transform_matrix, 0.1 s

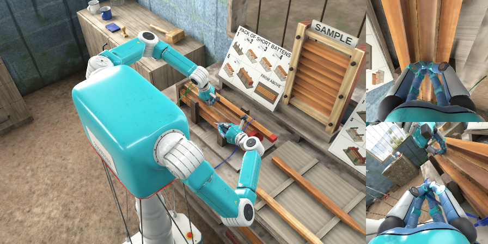R 400 -53 1017, 8 97 -24, 15 -25 -96, 0, tips 0 -4 125, 7 0 126, 0 4 127, -7 0 127. L 501 131 979, 34 0 -94, -67 -71 -24, 0, tips 0 6 123, 5 0 124, 0 -6 123, -4 0 123. Base. Camera -320 -792 2093, 40 58 -71, 79 -62 -6
right matrix: 0.985 0.154 0.081 0.400 -0.041 -0.246 0.968 -0.053 0.169 -0.957 -0.236 1.017; gripper: 0.000; thumb: 0.000 -0.004 0.125; index: 0.007 0.000 0.126; middle: 0.000 0.004 0.127; ring: -0.007 0.000 0.127
left matrix: 0.662 -0.666 0.343 0.501 -0.709 -0.706 -0.002 0.131 0.243 -0.242 -0.939 0.979; gripper: 0.000; thumb: 0.000 0.006 0.123; index: 0.005 0.000 0.124; middle: 0.000 -0.006 0.123; ring: -0.004 0.000 0.123
base: 0.000 0.000 0.000

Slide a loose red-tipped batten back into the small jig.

right matrix: 0.985 0.154 0.081 0.400 -0.041 -0.245 0.969 -0.053 0.169 -0.957 -0.235 1.017; thumb: 0.000 0.015 0.114; index: -0.018 0.000 0.107; middle: 0.000 -0.024 0.111; ring: 0.020 0.000 0.109
left matrix: 0.663 -0.667 0.339 0.501 -0.708 -0.706 -0.005 0.131 0.243 -0.237 -0.941 0.979; thumb: 0.000 -0.019 0.103; index: -0.031 0.000 0.089; middle: 0.000 0.028 0.090; ring: 0.031 0.000 0.089
